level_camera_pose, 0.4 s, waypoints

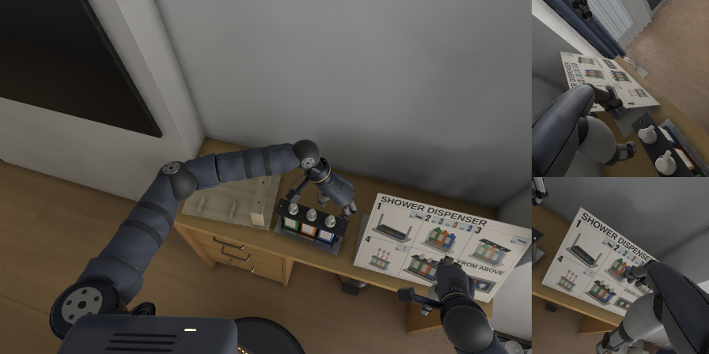R 335 852 144, 0 100 0, 42 0 91, 96, tips 15 -12 123, 21 106 124, 4 106 125, -13 107 122, -28 104 102. L 138 914 370, 0 100 1, -88 -1 48, 44, tips 15 -17 124, 24 -76 125, 7 -77 125, -10 -40 66, -21 -40 59. Base. Camera 1995, -5 89 46, 100 6 0
R584713286500600500542500591096t500500500i500500500m500500500r500500500l500500500 L535729343500600501412499548044t500500500i500500500m500500500r500500500l500500500 B500500500

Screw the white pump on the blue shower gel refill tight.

L535724342500600501412499548044
